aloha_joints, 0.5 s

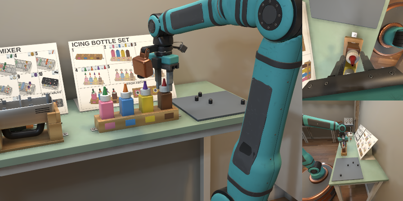R joints 13 -17 120 0 77 -103, 462 -96 123, 0 0 -100, -100 1 0, 45. Camera -494 848 506, 70 -64 -31, -68 -73 -4
[0.235, -0.304, 2.092, 0.002, 1.350, -1.792, 0.41]

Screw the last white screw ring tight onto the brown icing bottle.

[0.236, -0.302, 2.090, 0.004, 1.351, -2.076, 0.00]
